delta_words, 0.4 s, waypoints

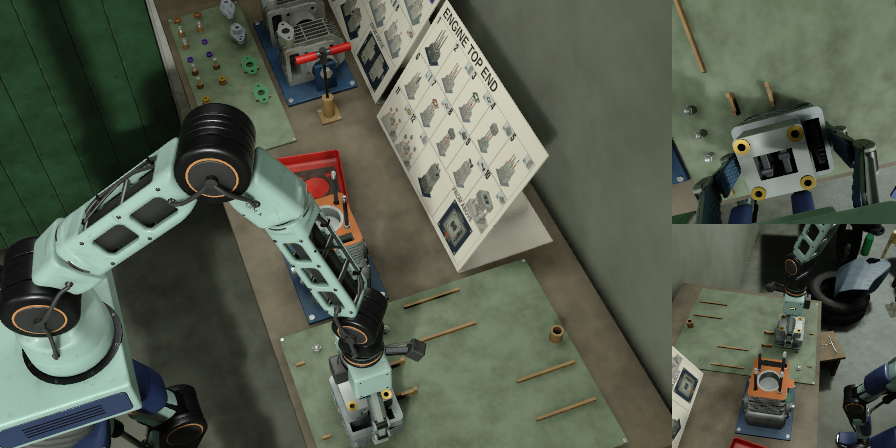R -44 1442 704, 0 100 0, 32 0 -95, 114. Base. Camera 1469, -5 80 60, 100 7 0

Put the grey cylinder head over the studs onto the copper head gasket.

R up 3 close 10 B500500500
